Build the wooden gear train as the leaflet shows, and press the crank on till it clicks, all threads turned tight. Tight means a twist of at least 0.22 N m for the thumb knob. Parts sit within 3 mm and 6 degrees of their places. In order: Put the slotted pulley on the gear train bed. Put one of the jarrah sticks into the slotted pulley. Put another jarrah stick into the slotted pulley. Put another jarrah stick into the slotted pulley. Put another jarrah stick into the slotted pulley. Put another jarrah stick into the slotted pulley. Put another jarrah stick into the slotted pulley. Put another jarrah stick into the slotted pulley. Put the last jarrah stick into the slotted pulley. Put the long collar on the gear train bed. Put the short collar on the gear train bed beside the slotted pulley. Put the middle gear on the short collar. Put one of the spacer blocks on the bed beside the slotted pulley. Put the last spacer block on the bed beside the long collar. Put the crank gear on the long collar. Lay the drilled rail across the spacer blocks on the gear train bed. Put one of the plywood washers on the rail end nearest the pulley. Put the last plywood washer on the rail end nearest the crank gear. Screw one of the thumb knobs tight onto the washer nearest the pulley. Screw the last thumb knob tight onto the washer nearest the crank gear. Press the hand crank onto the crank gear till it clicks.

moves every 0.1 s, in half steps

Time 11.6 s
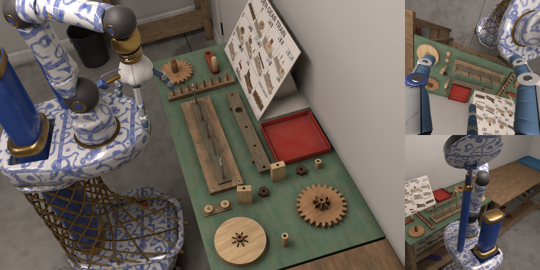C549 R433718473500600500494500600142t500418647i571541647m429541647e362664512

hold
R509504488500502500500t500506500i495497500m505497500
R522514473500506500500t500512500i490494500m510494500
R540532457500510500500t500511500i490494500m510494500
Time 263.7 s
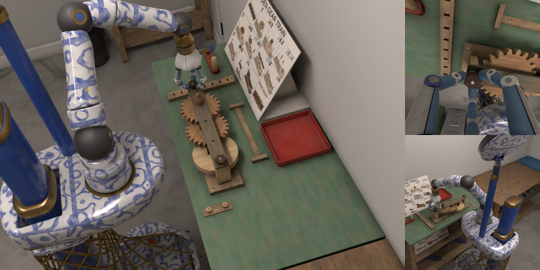C549 R455781552499600500490500401026t500479645i519510646m481511646e389683522

R500498500500530500500t500499500i501501500m499500500
Rt500498500m498500500
Rt500498500i501501500m498500500
Rt500497499i502502499m497501499
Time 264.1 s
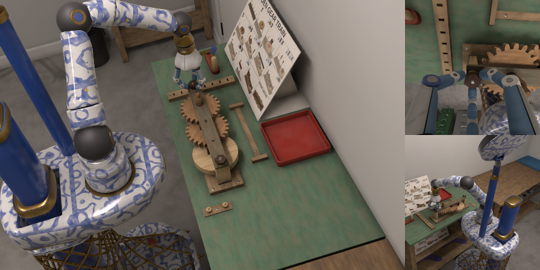C549 R455781552499600500477500403032t500476645i521512646m479512646e388683523

Rt500498500
R500500500500498500500i503502500m498501500
R500500500500474500500t500498501m498501501
R500500500500444500500t500498501i502501501m498501501
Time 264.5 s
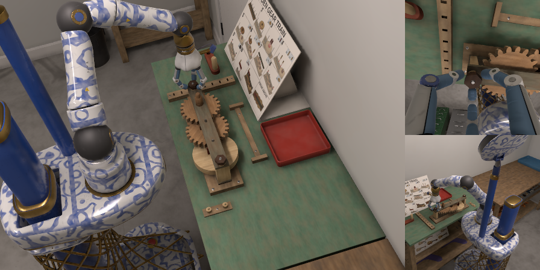C549 R455781552499600500484500401037t500474645i523513646m477513646e389683523

R500500497500414500500t500498501i502501501
R500500497500394500500t500498501m499501501
R500498500500384500500
R500498500500382500500e522484476
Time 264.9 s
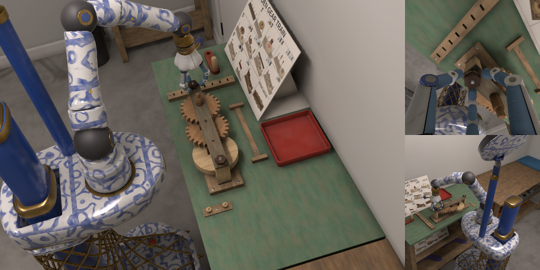C549 R455781552499600500561500421041t500471647i525514647m475514647e394679517

R500498500500380500500
R500500500500382500500
R500500500500382500500
R500500500501380502500
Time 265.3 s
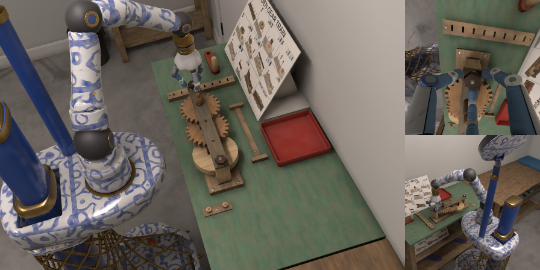C549 R455781552500600500600500495041t500471647i525514647m475514647e399676512

R500498500501382502500
R500498500500382500500e518494484
R500500500500382500500
R500500500500380500500
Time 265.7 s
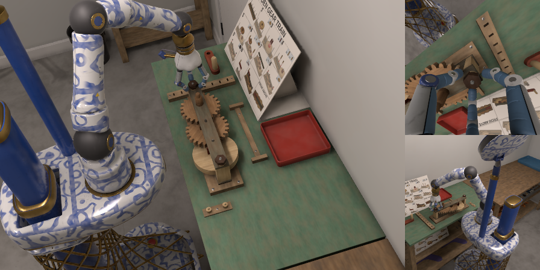C549 R455781552500600500576500565041t500471647i525514647m475514647e403674508

R502498499500380500500
R500500500500382500500
R500500500500382500500e514498489
R500500500500382500500
